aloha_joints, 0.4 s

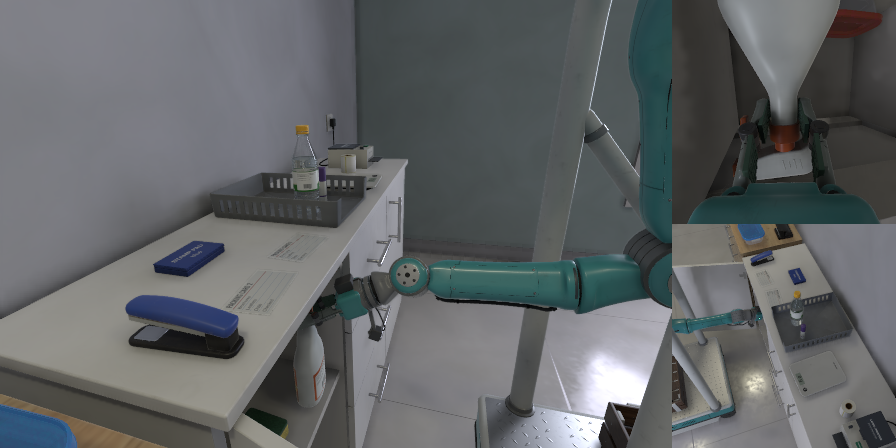R joints 1 -18 104 34 -23 -38, 798 38 222, 90 19 -40, -21 98 0, 32. Camera 529 603 651, 30 -89 -35, -95 -31 -4
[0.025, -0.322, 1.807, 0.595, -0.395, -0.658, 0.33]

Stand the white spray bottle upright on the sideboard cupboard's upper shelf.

[0.025, -0.267, 1.726, 0.627, -0.375, -0.694, 0.00]
